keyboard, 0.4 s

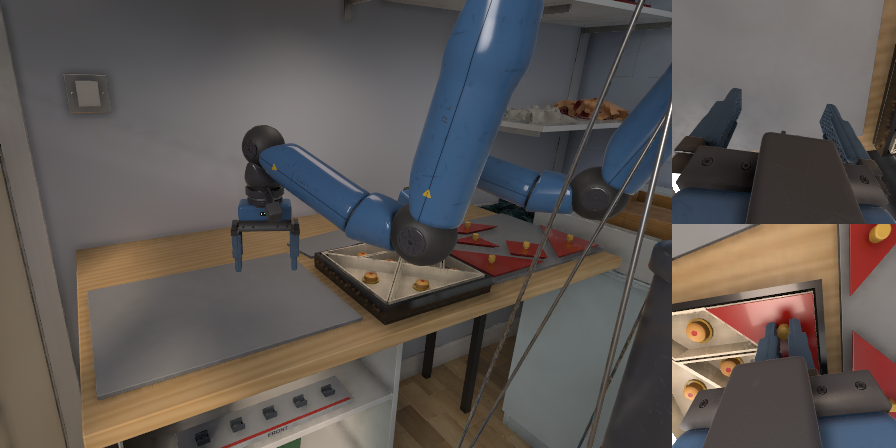R 189 377 998, -15 96 26, 85 -1 52, 14. L -123 352 758, 0 100 0, 99 0 13, 94. Base. Camera 438, 1 33 94, 100 -3 0

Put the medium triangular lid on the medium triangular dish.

R> f1 z12
